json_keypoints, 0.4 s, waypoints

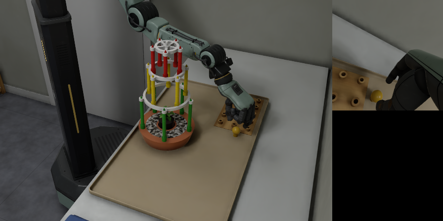R 390 -670 81, 0 0 -100, 41 -91 -1, 28, tips 19 24 149, 19 88 150, 8 53 89, -13 48 80. Base. Camera -276 -1494 907, 33 72 -60, 91 -41 0
{"arm": {"points": [390.3, -670.3, 201.1, 380.0, -648.1, 81.2, 399.6, -691.4, 80.9], "thumb": [19.1, 23.9, 148.7], "index": [19.5, 88.4, 150.3], "middle": [8.2, 52.6, 89.2], "ring": [-13.4, 48.3, 79.7]}, "base": [0.0, 0.0, 0.000]}

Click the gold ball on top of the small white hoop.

{"arm": {"points": [388.8, -667.8, 179.0, 379.1, -646.2, 59.0, 399.2, -689.5, 59.0], "thumb": [19.2, 23.6, 148.7], "index": [19.2, 88.5, 150.3], "middle": [8.2, 52.6, 89.3], "ring": [-13.4, 48.3, 79.8]}, "base": [0.0, 0.0, -0.001]}
